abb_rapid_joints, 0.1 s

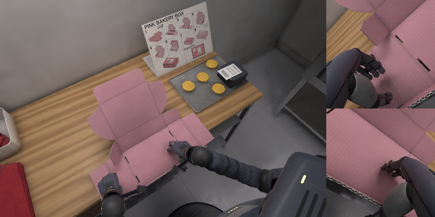R joints 5 14 -39 125 -4 -93 42, 394 -60 824, -8 8 -99, 100 1 -8, 96, tips 16 -8 123, 21 106 124, 3 111 124, -13 107 121, -28 104 102. L joints -4 28 -12 131 15 -82 22, 423 216 847, 1 0 -100, -99 10 -1, 39, tips 15 -19 125, 21 -73 125, 4 -74 125, -12 -74 122, -27 -77 109. Torso joints 711. Base. Camera 173 154 1728, 45 -29 -84, -54 -84 0
T_ROB_R: MoveAbsJ [4.8,14.0,-38.9,125.1,-3.9,-92.7,42.4], vmax, fine, tool0;
T_ROB_R: g_MoveTo 96.0;
T_ROB_R: Set_thumb [16.4,-8.3,122.7];
T_ROB_R: Set_index [20.9,105.7,124.1];
T_ROB_R: Set_middle [3.2,111.0,124.1];
T_ROB_R: Set_ring [-12.8,106.9,121.4];
T_ROB_R: Set_little [-28.1,104.4,102.2];
T_ROB_L: MoveAbsJ [-3.8,28.0,-12.4,130.6,15.0,-82.0,21.9], vmax, fine, tool0;
T_ROB_L: g_MoveTo 39.0;
T_ROB_L: Set_thumb [15.0,-19.5,124.8];
T_ROB_L: Set_index [20.9,-73.4,125.4];
T_ROB_L: Set_middle [4.2,-73.5,125.4];
T_ROB_L: Set_ring [-12.5,-74.4,121.6];
T_ROB_L: Set_little [-27.3,-76.7,109.2];
Set_torso [711.3];
Set_base [0.0,0.0,0.0];

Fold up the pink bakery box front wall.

T_ROB_R: MoveAbsJ [4.9,14.0,-38.4,123.7,-2.6,-92.2,42.1], vmax, fine, tool0;
T_ROB_R: Set_thumb [14.4,-7.3,122.7];
T_ROB_R: Set_index [21.2,105.8,123.9];
T_ROB_R: Set_middle [4.2,109.0,125.1];
T_ROB_R: Set_ring [-12.8,106.8,121.4];
T_ROB_R: Set_little [-27.9,104.5,102.2];
T_ROB_L: MoveAbsJ [-11.8,30.9,-8.6,136.1,16.0,-80.2,22.4], vmax, fine, tool0;
T_ROB_L: g_MoveTo 38.5;
T_ROB_L: Set_thumb [14.9,-19.6,125.2];
T_ROB_L: Set_index [21.0,-73.6,126.2];
T_ROB_L: Set_ring [-12.5,-74.0,121.5];
T_ROB_L: Set_little [-27.2,-76.5,109.2];
